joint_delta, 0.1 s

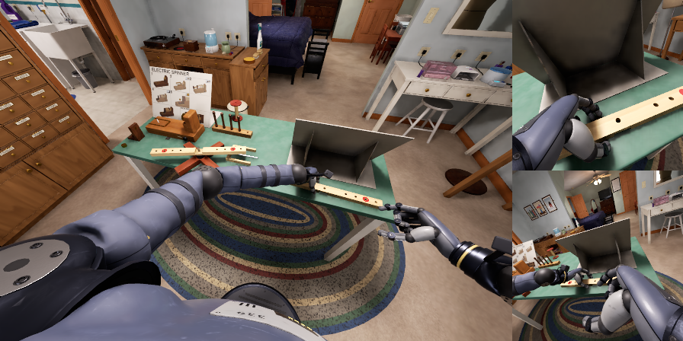R joints 56 98 -90 129 -137 -1 -86, 409 -261 209, 14 81 -57, 98 -17 0, 42, tips 15 8 124, 15 86 125, 6 44 74, -10 40 67, -21 39 60. L joints 58 5 -86 60 32 -38 80, 624 -112 17, -2 -42 -91, -100 6 -1, 48, tips 15 -15 124, 24 -79 126, 6 -78 124, -10 -40 66, -21 -39 59. Torso joints 748. Base. Head 16 50. Camera 123 21 655, 62 18 -77, 28 -96 0

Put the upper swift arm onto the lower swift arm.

R495499505499499500502501t500500500i500499500m500500500r500500500l500500500 L499499499496504501498495t500496500i500504500m500503501r500500500l500500500
